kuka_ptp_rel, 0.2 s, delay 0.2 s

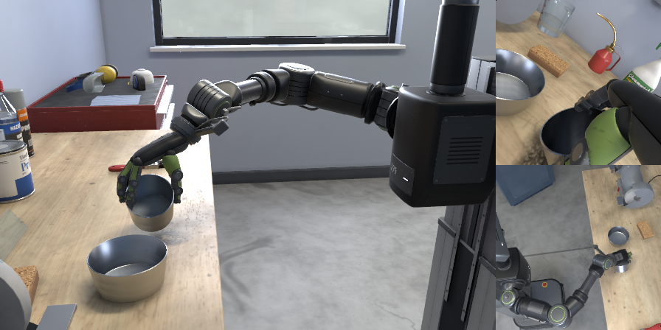R joints 102 33 83 84 76 50 -129, 621 27 89, 9 22 -97, 97 21 14, 75, tips 16 1 113, 26 87 113, 6 98 114, -12 94 111, -28 86 96. Torso joints 728. Camera 520 796 435, -10 -93 -35, -99 11 0

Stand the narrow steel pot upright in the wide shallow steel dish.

PTP_REL {A1 -2.94, A2 3.14, A3 1.73, A4 0.78, A5 3.76, A6 -5.07, A7 -0.61}
GRIP(60.3)
